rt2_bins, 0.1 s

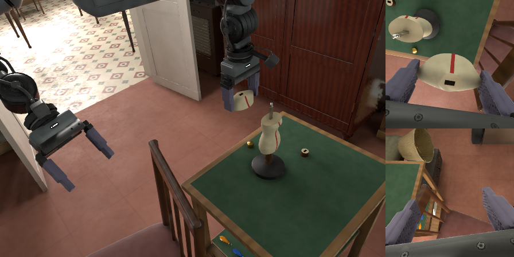R 532 -305 390, 67 30 -68, 41 -91 0, 94. L 476 126 348, 1 0 -100, 19 -98 0, 87. Base. Camera 1032 -280 820, -71 31 -63, 49 86 -12

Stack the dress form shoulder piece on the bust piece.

0 128 128 128 128 128 128 0 122 144 123 128 128 128 52 128 128 128
